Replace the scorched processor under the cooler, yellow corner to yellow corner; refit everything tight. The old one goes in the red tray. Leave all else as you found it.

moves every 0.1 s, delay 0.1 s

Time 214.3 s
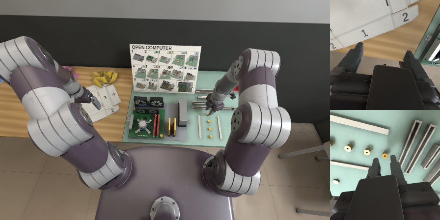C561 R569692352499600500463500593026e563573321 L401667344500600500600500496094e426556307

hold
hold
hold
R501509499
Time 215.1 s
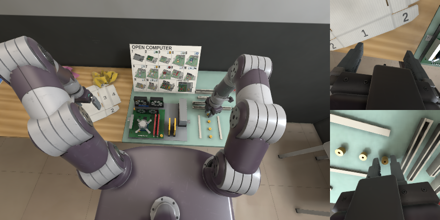C561 R569700352500600500463500593026e564579324 L401667344500600500600500496094e426556307

hold
hold
R500499499500500500474
hold
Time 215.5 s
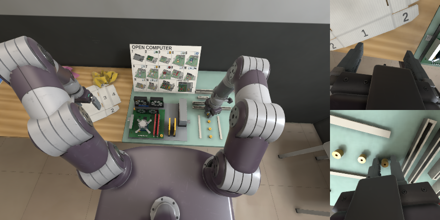C561 R569702352500600500463500593023e564581325 L402667344500600500600500496094e426555307

hold
R501499499
hold
hold
hold
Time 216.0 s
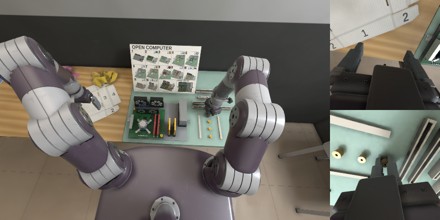C561 R569702352500600500463500593014e564581325 L402667344500600500600500496094e426556307

R500487499
R499474499500499500500
R491464497500495500500
R481461493500490500500
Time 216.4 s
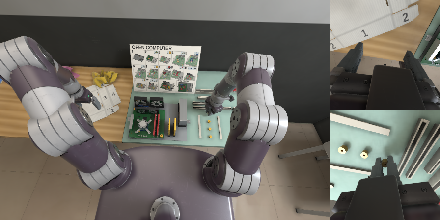C561 R569695352500600500462500592014e563576323 L401667344500600500600500496094e426556307

R468465490499483501500
R458472487499477501500
R454477486499474501500
R453479486500473501500
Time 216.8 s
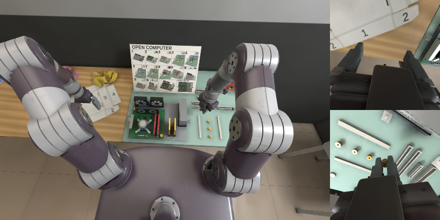C561 R554681348501600500438500579014e554563316 L402667344500600500600500496094e426556307

R453480486500473501500
R452482485499473501500
R451485485499473501500
R450489485500473501500
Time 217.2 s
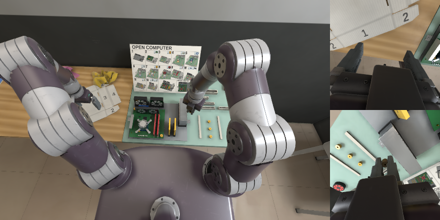C561 R534673342501600500413500549014e542556309 L402667344500600500600500496094e426556308

R449493485500473501500
R449496484499473501500
R449498484499473501500
R449500485499473501500
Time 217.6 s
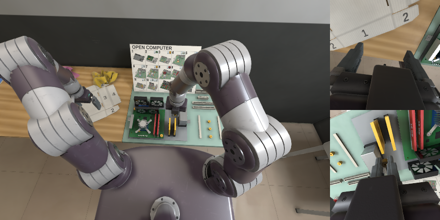C561 R512671336501600500401501512014e530554303 L402667344500600500600500496094e426556308

R449502485500473501500
R449504485500473501500
R449505485500473502500
R449507485499473502500
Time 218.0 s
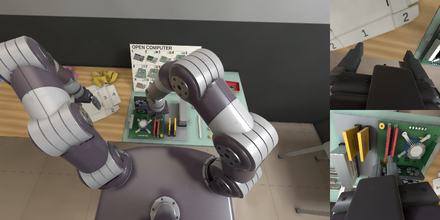C561 R487672329501600501405501468014e515558299 L402667344500600500600500496094e427555308

R449508484499473501500
R449509485500474501500
R453514486500476501500
R461521488500480501500
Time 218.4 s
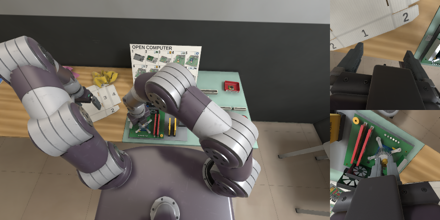C561 R468675324501600500421501438014e505563297 L402667344500600500600500496094e427555308

R477526492500488501500
R491527496
R499522499
R501514499
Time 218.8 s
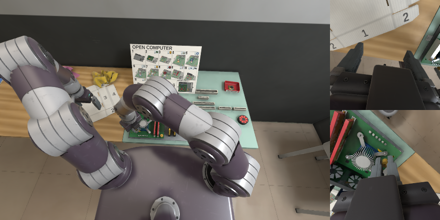C561 R460687321501600500431500427014e496575297 L402667344500600500600500496094e427555308

R501506499
hold
hold
hold
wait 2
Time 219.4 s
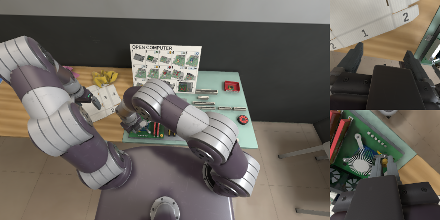C561 R460689321500600500431500427014e495576297 L402667344500600500600500496094e427555308

R502500499
hold
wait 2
R501504499
R500509499
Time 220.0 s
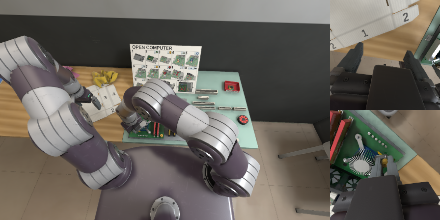C561 R460689321500600500431500427014e495577298 L402667344500600500600500496094e427555308

R500510499
R501507499
R501504499
R501501499
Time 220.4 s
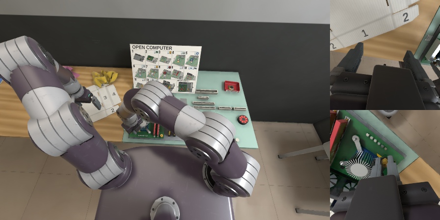C561 R460693321500600500431500427014e494579298 L402667344500600500600500496094e427555308

hold
hold
R501499499500522500500
R501499499500544500500
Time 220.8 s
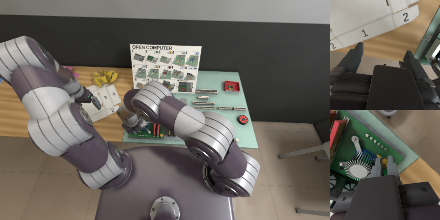C561 R460693321500600500423500436014e494580298 L402667344500600500600500496094e427555308

R501499499501553500500
R501499499501553500500
R501499499500553500500
R501499499500553500500
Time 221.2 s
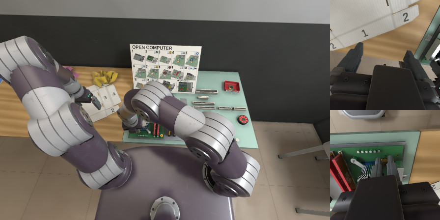C561 R460693321500600500400500500014e494580298 L402667344500600500600500496094e427555308

R501499499500553499500
R501499499500553499500
R501499499501553499500
R501499499500553499500
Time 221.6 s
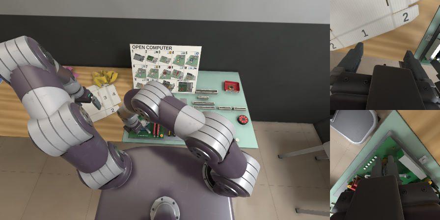C561 R460693321500600500436500577014e494580298 L402667344500600500600500496094e427555308

R501499499500554500500
R501499499500554500500
R501499499500553500500
R501499499501553500500
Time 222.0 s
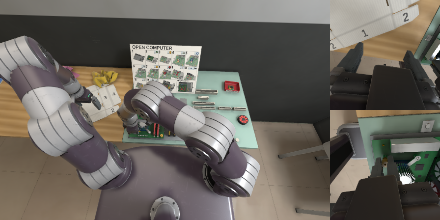C561 R460694321500600500510500599014e494580298 L402667344500600500600500496094e427555308

R501499499501554500500
R501499500500554500500
R501499500500553500500
R501499500501553500500
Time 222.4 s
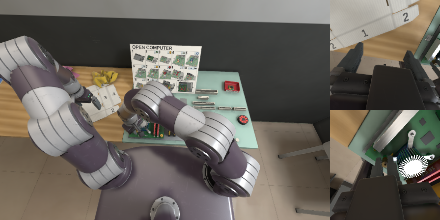C561 R460694321500600500578500562014e494580299 L402667344500600500600500496094e427555308

R501499500501554499500
R501499500500553499500
R501499500501553500500
R501499500501553500500
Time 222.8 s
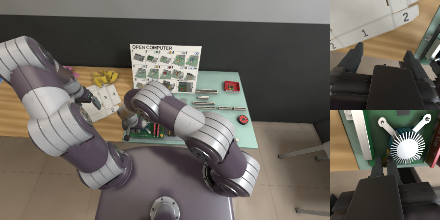C561 R460694321500600500599500488014e494580298 L402667344500600500600500496094e427555308

R501499500500554500500
R501499500501554500500
R501499500501553499500
R501499500500553499500
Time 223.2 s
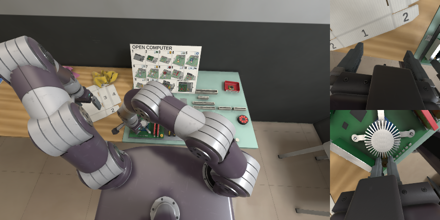C561 R460694321500600500561500421014e494580298 L402667344500600500600500496094e427555308

R501499500500553500500
R501499500501554500500
R501499500501553499500
R501499499501550499500
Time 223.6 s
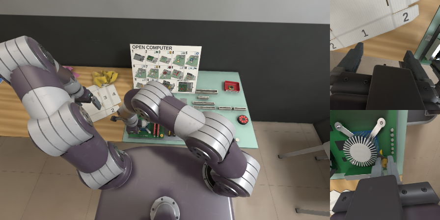C561 R460694321500600500496500400014e494580298 L402667344500600500600500496094e427555308

R501499499500531500500
R501499499500511500500
hold
R501499499500500500500
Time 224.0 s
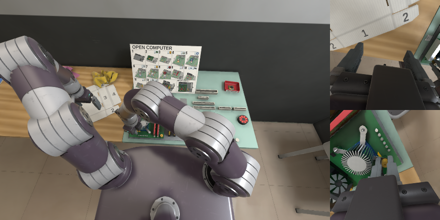C561 R460694321500600500460500409014e494580298 L402667344500600500600500496094e427555308

R501499499500500500510
R501499499500496500507
R501499499500488500500
R501499499500470500500
R501499499500453501500
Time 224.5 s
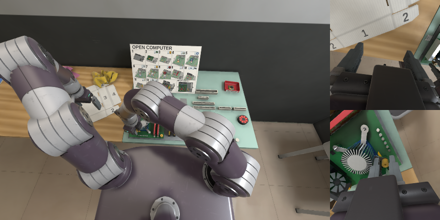C561 R460694321500600500472500404021e494580298 L402667344500600500600500496094e427555308

R501499499500446501500
R501499499500444500500
R501499499500443500500
R501499499500443500500
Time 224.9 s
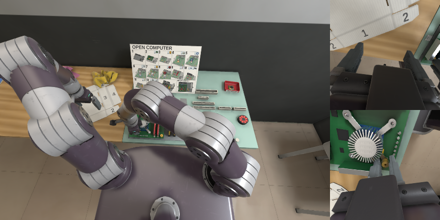C561 R460694321500600500540500408021e494580298 L402667344500600500600500496094e427555308

R501499499500444500500
R501499499499444500500
R501499499499444500500
R501499499500443501500
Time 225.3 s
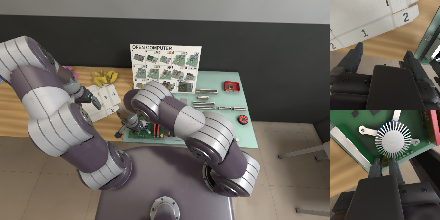C561 R460693321500600500598500478021e494580298 L402667344500600500600500496094e427555308

R501499499500443501500
R501499499500444500500
R501500499500444500500
R501500499500443500500
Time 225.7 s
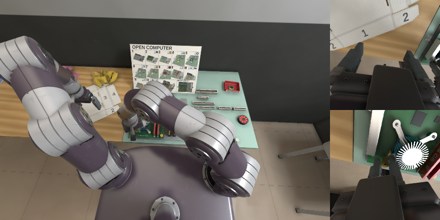C561 R460693321500600500581500558021e494580298 L402667344500600500600500496094e427555308

R501499499500443500500
R501499499500444500500
R501499499500444500500
R501499499500444500500
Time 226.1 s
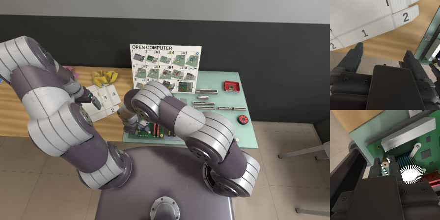C561 R460694321500600500511500599021e494580298 L402667344500600500600500496094e427555308

R501499499500443500500
R501499499500443500500
R501499499500444500500
R501499499500444500500
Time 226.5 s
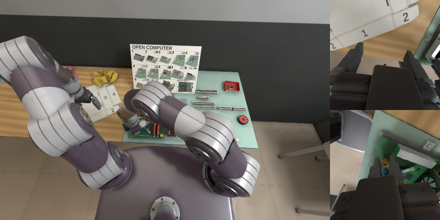C561 R460694321500600500434500575021e494580298 L402667344500600500600500496094e427555308

R501499499500444500500
R501499499499444501500
R500499500499443501500
R501499500500443500500
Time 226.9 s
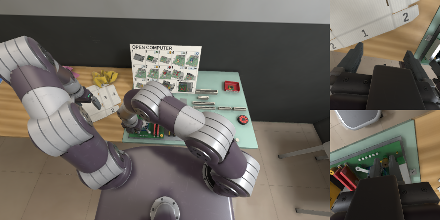C561 R460693321500600500401500512021e494580298 L402667344500600500600500496094e427555308

R501499499500443500500
R501499498500448501479
hold
R501499499500500500500
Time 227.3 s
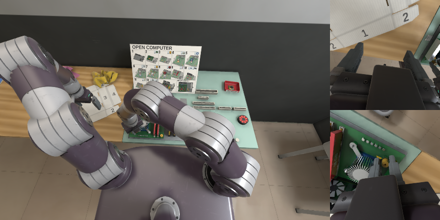C561 R460693321500600500424500435021e494580298 L402667344500600500600500496094e427555308

R501499500500528500500
R501499500501547500500
R501499500501555500500
R501499500500557500500
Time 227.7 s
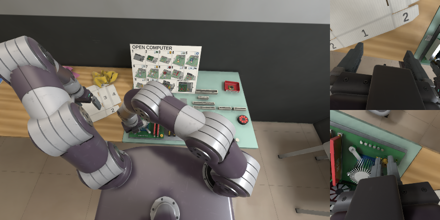C561 R460693321500600500408500461015e494580298 L402667344500600500600500496094e427555308

R501499500500557500500
R501499500501556500500
R501499500501556499500
R501499500500556499500
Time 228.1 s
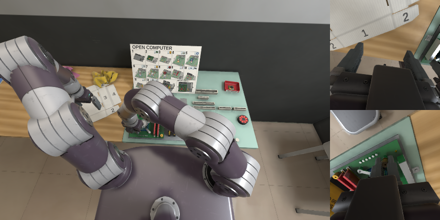C561 R460693321499600500410500543015e494580298 L402667344500600500600500496094e427555308

R501499500500556499500
R501499500500556499500
R501499499500557499500
R501499499500557500500
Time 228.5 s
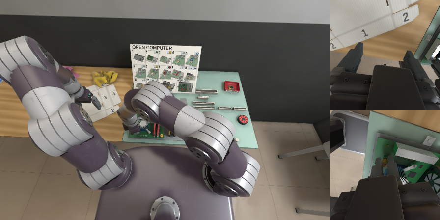C561 R460694321500600500471500596015e494580299 L402667344500600500600500496094e427555308

R501499499500556500500
R501499499500556499500
R501499499500556499500
R501499499501556500500
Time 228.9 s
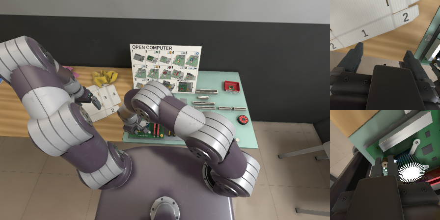C561 R460694321500600500552500586015e494580298 L402667344500600500600500496094e427555308

R501499499501557500500
R501499499501557500500
R501499499500556500500
R501499499500556499500
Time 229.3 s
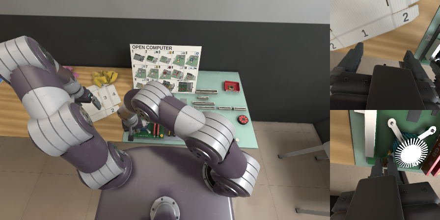C561 R460694321500600500600500508015e494580298 L402667344500600500600500496094e427555308

R501499499500557499500
R501499499501557500500
R501499499501556500500
R501499499500556499500
